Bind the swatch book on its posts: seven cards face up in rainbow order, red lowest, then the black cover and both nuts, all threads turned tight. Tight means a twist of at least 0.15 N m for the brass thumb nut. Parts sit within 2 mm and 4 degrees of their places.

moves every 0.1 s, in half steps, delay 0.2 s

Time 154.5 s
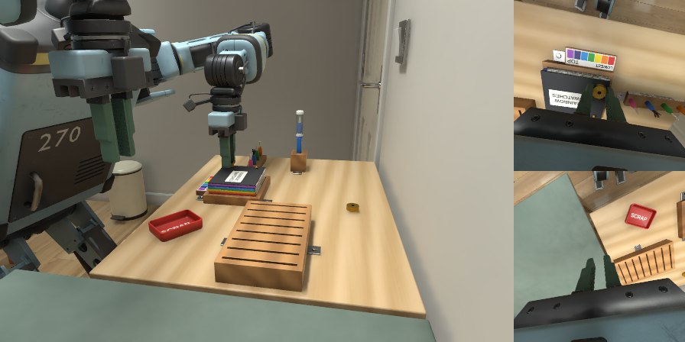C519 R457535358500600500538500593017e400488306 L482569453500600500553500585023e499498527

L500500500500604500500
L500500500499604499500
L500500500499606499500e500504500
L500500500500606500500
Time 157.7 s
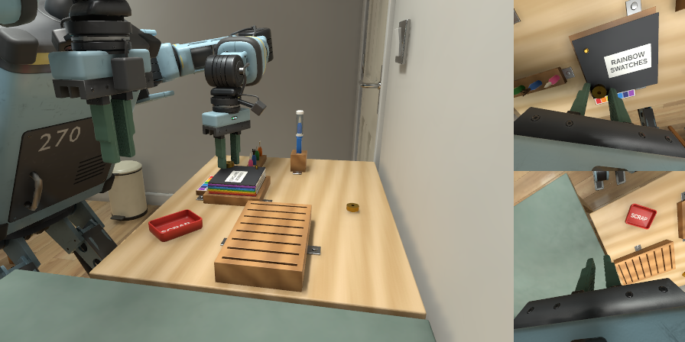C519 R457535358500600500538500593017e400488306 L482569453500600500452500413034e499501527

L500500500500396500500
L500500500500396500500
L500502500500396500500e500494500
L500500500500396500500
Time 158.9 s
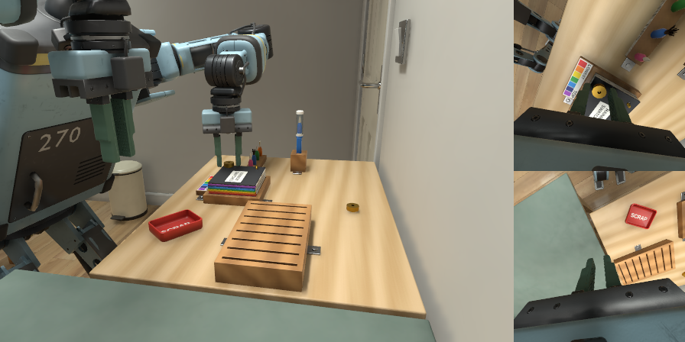C519 R457534358500600500538500593017e400487306 L482569453500600500592500540034e499500527

L499500499500396500500e500492500
L500500500499396501500
L500500500499396501500
L500500500500396500500e500496500
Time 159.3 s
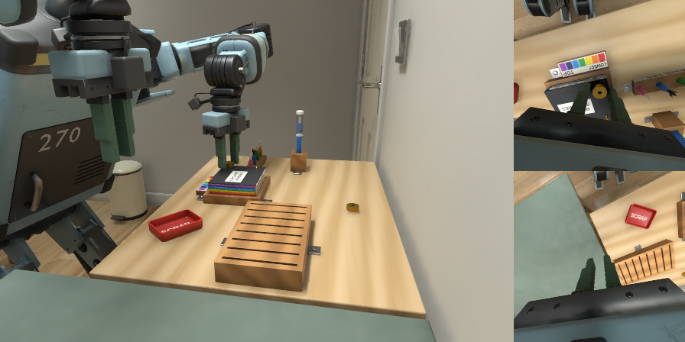C519 R457535358500600500538500593017e400487306 L482569453500600500545500590034e499498527

L500500500500396500500
L500498500500396500500e499492499
L500500500500398500500
L500500500500414500500
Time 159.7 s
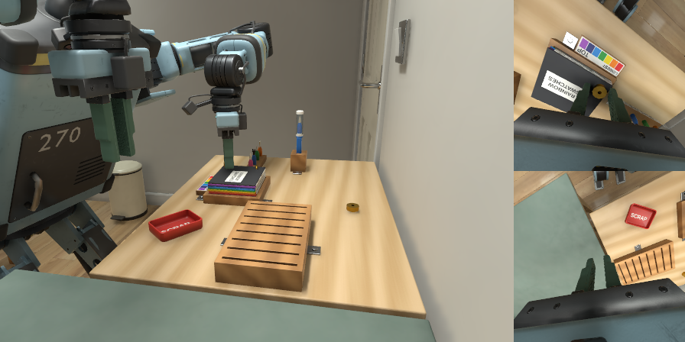C519 R457534358500600500538500593017e400487306 L482569453500600500467500594034e499498527

L500500500500438500500
L500500500500466500500
hold
hold
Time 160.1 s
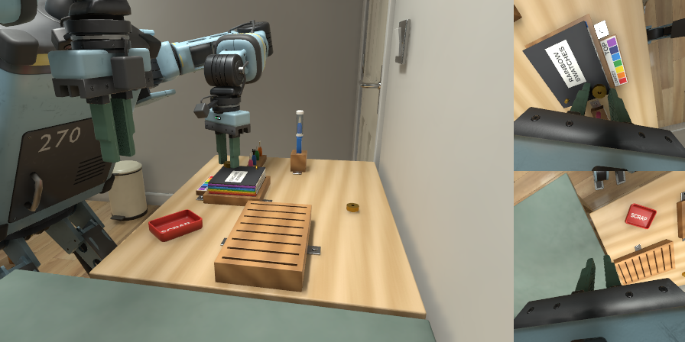C519 R457534358500600500538500593017e400487306 L482569453500600500427500568034e499498527

L500500500499500501478
hold
hold
hold
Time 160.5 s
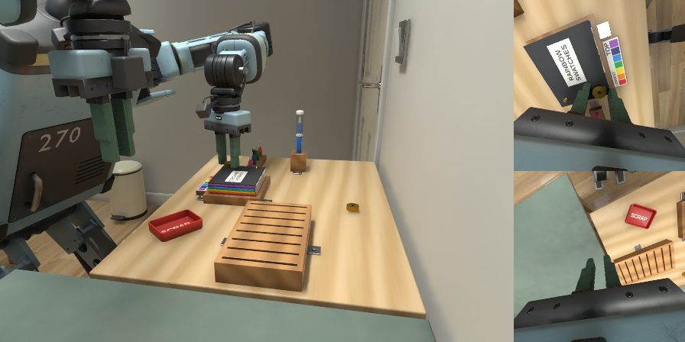C519 R457534358500600500538500593017e400487306 L482569453500600500426500568023e498498527

L500500500500508500500e499492496
L500500500501540499500
L500500500501576499500
L500500500500596500500
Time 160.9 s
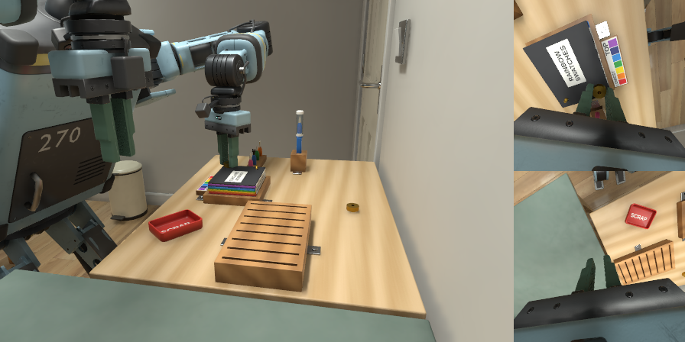C519 R457534358500600500538500593017e400487306 L482569453500600500436500577023e498497527

L500500500500602500500e500502500
L500500500500604500500
L500500500500604500500e500500500
L500500500500604500500
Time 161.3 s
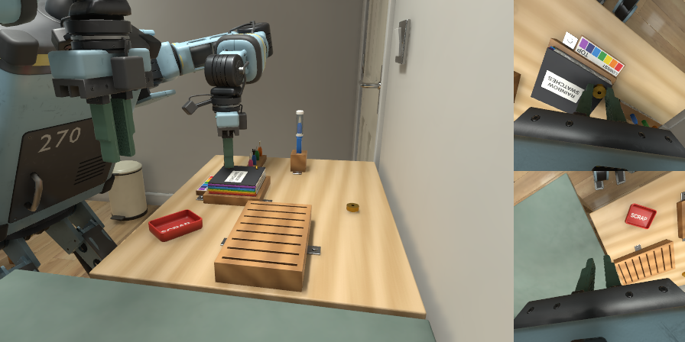C519 R457535358500600500538500593017e400488306 L482569453500600500506500600023e499498527

L500500500500604500500
L500500500500604500500e500500500
L500500500499604499500
L500500500499604499500
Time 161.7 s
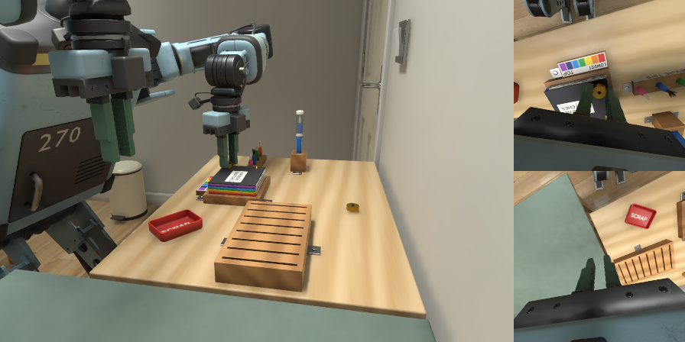C519 R457535358500600500538500593017e400488306 L482569453500600500575500566023e499499527

L500500500500606500500e501504499
L500500500500606500500
L499500499499604499500e500502500
L500500500499604499500
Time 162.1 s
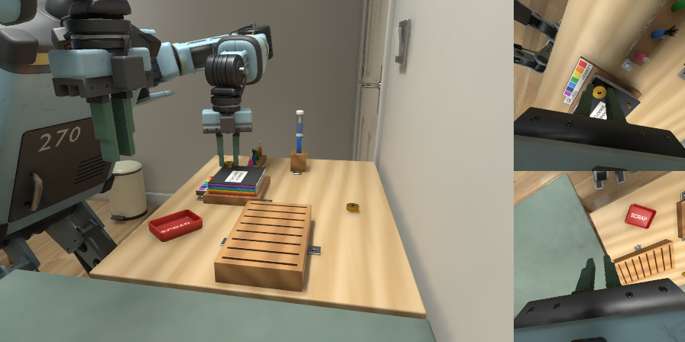C519 R457534358500600500538500593017e400487306 L482569453500600500598500482023e499500527

L500500500500604500500e500500500
L500500500500604500500
L500500500499604499500
L500500500499604499500e499498501
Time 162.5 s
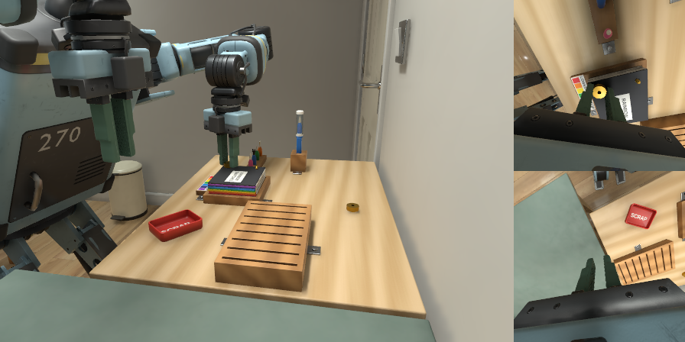C519 R457534358500600500538500593017e400487306 L482569453499600500556501417023e499500527

L500500500499604499500
L500500500499606499500
L500500500499606499500e500506500
L500500500500604500500
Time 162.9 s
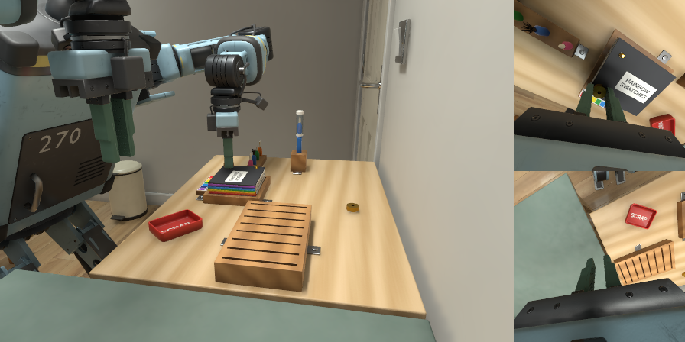C519 R457534358500600500538500593017e400488306 L482569453500600500479500402023e499501527

L500500500500604500500e500500503
L500500500500604500500
L500500500500604500500e500500500
L500500500500600500500
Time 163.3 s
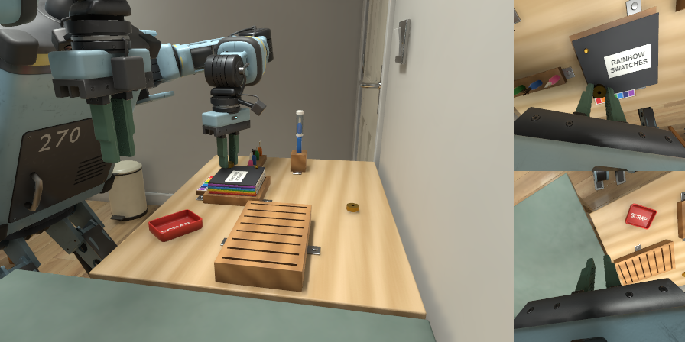C519 R457535358500600500538500593017e400488306 L482569453500600500421500438023e499502527

L500500500500590500500
L500500500500554500500
L500500500500518500500
hold
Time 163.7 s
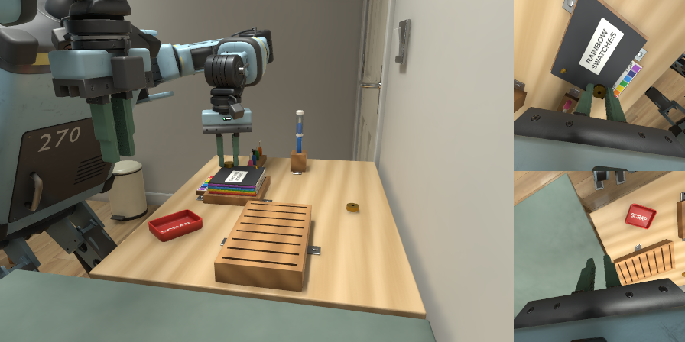C519 R457535358500600500538500593017e400487306 L482569453500600500400500495023e499503527

hold
L500500500500490500511
L500500500500472500500e500496500
L500500500500438500500
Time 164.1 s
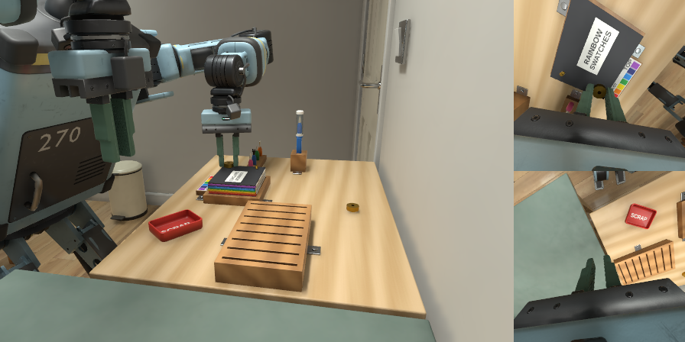C519 R457534358500600500538500593017e400487306 L482569453500600500400500493023e499503527

L500502500500408500500e499492499
L500502500500394500500
L500498500500392500500
L500496500500392500500e500496500
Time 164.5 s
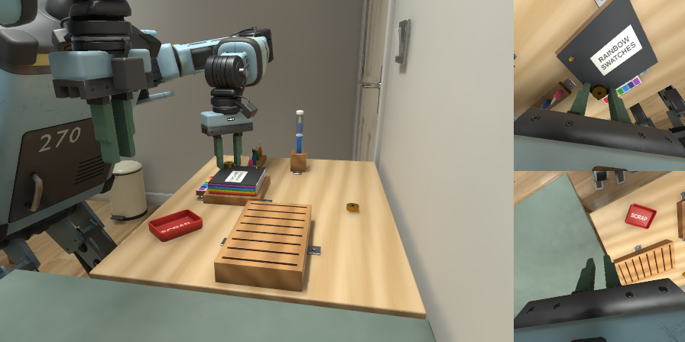C519 R457535358500600500538500593017e400488306 L482570453500600500423500436034e499502527

L500500500500396500500
L500502500500412500500e500496500
L500502500500434500500
L500500500500464500500
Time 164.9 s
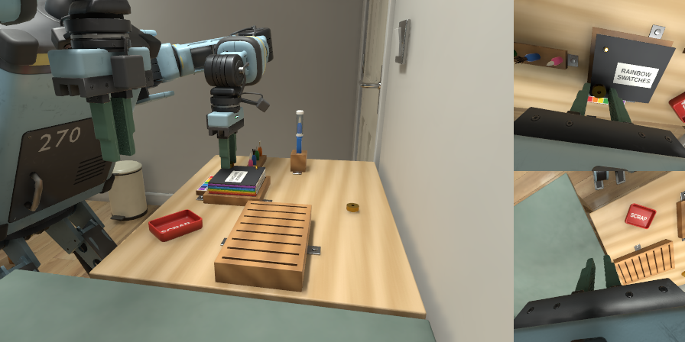C519 R457535358500600500538500593017e400487306 L482569453500600500488500401034e499501527

L500500500
hold
hold
L500500500500500500478
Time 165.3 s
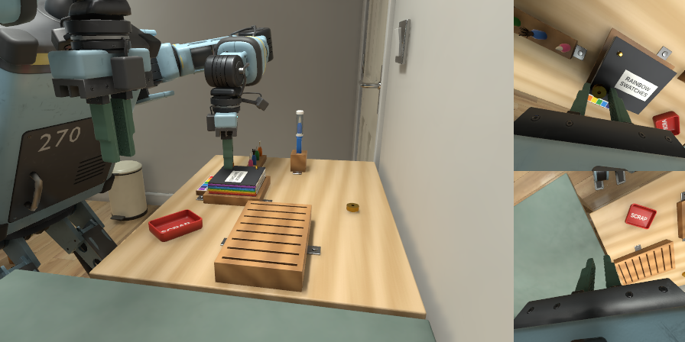C519 R457535358500600500538500593017e400487306 L482569453500600500504500400034e499501527

hold
hold
hold
L500500500500504500500
L500500500500518500500
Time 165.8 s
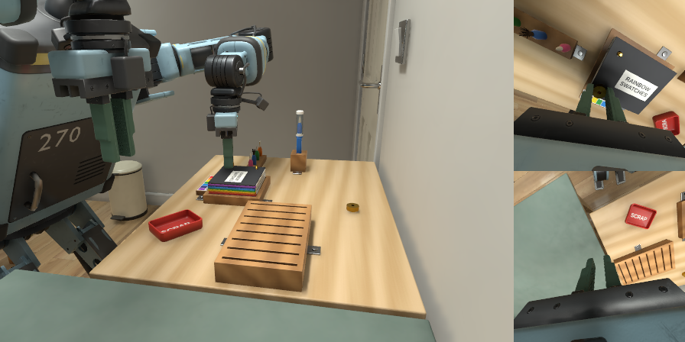C519 R457534358500600500538500593017e400487306 L482569453500600500504500400023e499501527

L500500500500532500500
L500500500500538500500
L500500500500538500500e500498500
L500500500500546500500
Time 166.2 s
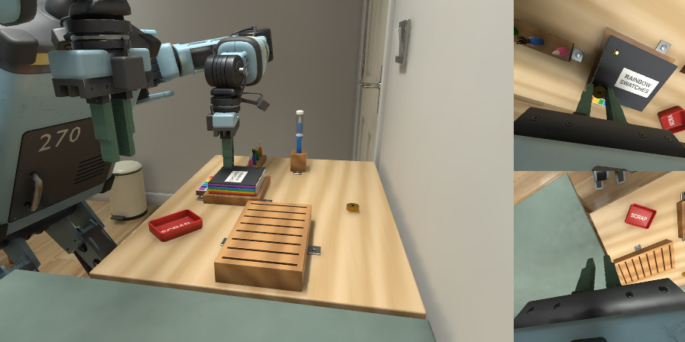C519 R457534358500600500538500593017e400487306 L482569453500600500488500401023e499502527

L500500500500554500500
L499500499500550500500
L499500499500538500500e500494500
L497500500500522500500
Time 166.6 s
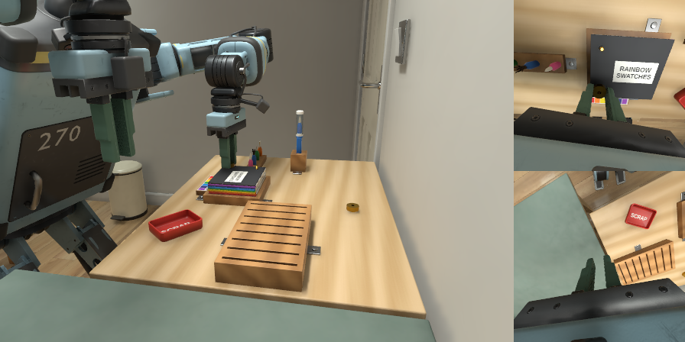C519 R457535358500600500538500593017e400487306 L483569453500600500454500411023e499502527

hold
hold
hold
L497500500500502500517
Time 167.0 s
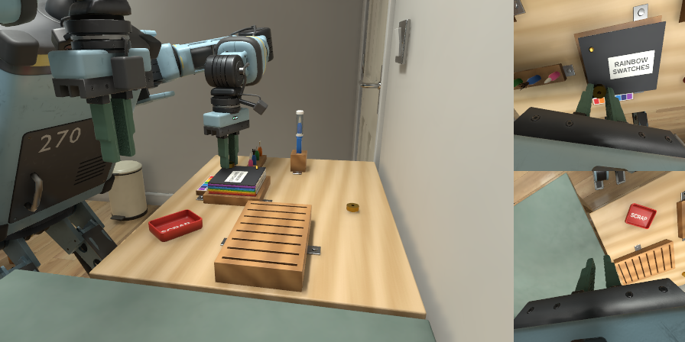C519 R457534358500600500538500593017e400487306 L483569453500600500443500418023e499501527

hold
hold
hold
L500498500
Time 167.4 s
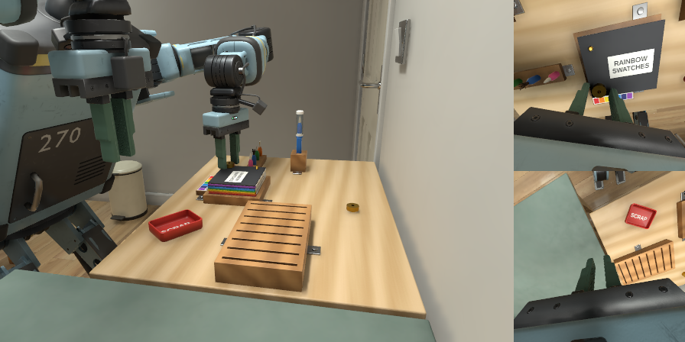C519 R457534358500600500538500593017e400488306 L482569453500600500442500418040e499501527

L500484500500498500500
L506468497499492501500
L527468484497464503500
L550476471494434506500
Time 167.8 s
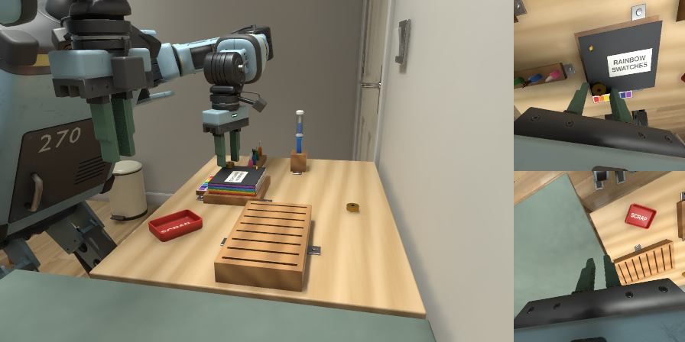C519 R457534358500600500538500593017e400488306 L483566453500600500444500417040e499500528

L565488462493418507500e504494484
L569496458494410506500e508496480
L569500458494408506500e510500476
L569500458492408506500e508502477
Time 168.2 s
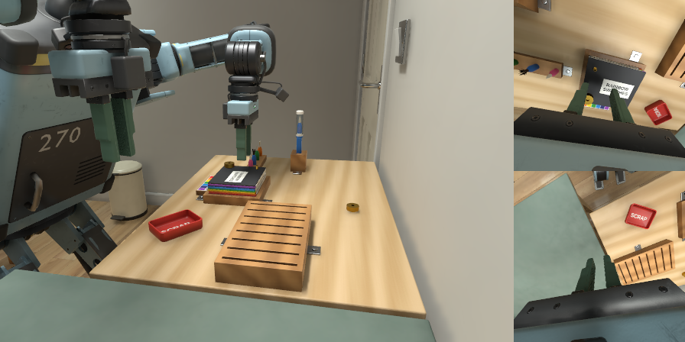C519 R457534358500600500538500593017e400487306 L498562444497600494509494401040e500499525

L570500459492408506500e508498472
L572498461493408504500e508496472
L573498459493410504500e509500467
L572500458492410506500e509498462
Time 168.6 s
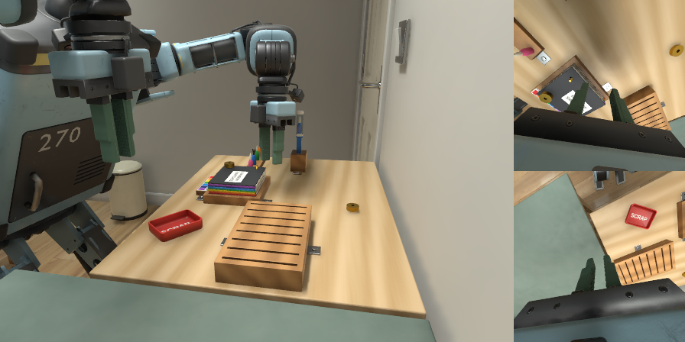C519 R457534358500600500538500593017e400487306 L513562435500599487572491431040e502498519

L570500459493408507500
L572498461494408506500
L572502461493408504500
L572500461493408504500e505496449
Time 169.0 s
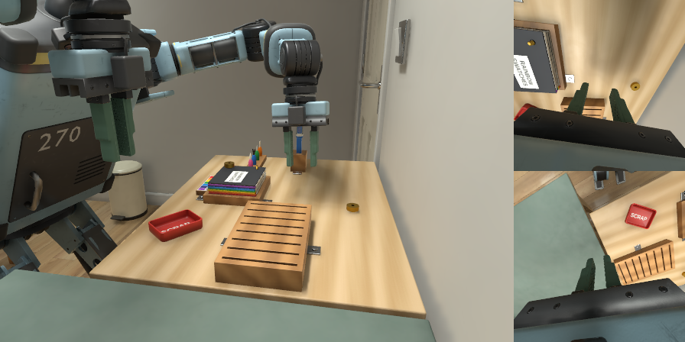C519 R457534358500600500538500593017e400487306 L527562427504599484599493485040e504499509

L570502462492410506500e505498443
L566506466493416504500e503502442
L553522474494432503500
L539536480496450501500
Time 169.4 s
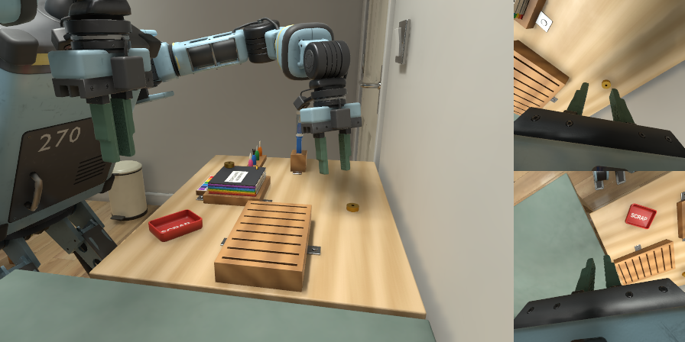C519 R457534358500600500538500593017e400487306 L543563418511598485586498551040e505499497

L522534488497472503500
L507526496499490501500
L500514500
hold
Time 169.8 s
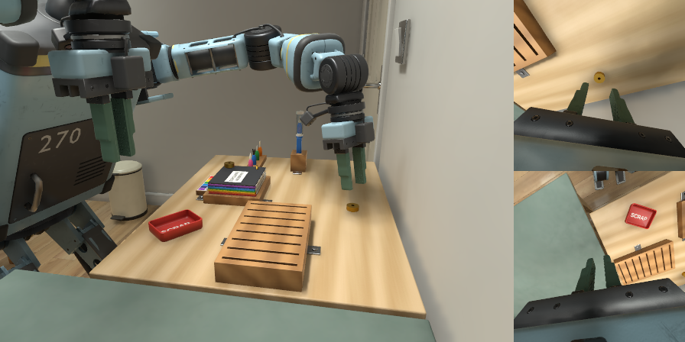C519 R457534358500600500538500593017e400488306 L548570415513598486571501571040e505503491

hold
L500500500
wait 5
L500514497
L501530496501500499500
